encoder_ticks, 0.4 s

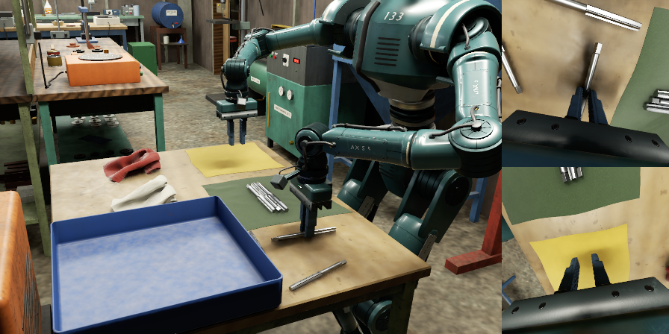R joints 67 56 -83 114 73 -84 -33, 398 -234 91, -1 0 -100, 100 1 -1, 24. L joints 51 47 -75 107 61 -84 54, 402 200 20, 0 1 -100, -7 -100 -1, 13. Torso joints 434. Base. Camera 873 958 518, -37 -85 -37, -92 40 2
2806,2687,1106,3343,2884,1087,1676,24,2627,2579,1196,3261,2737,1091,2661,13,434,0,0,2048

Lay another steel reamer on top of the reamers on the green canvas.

2806,2687,1106,3343,2884,1087,1676,24,2662,2586,1220,3304,2775,1038,2658,1,434,0,0,2048
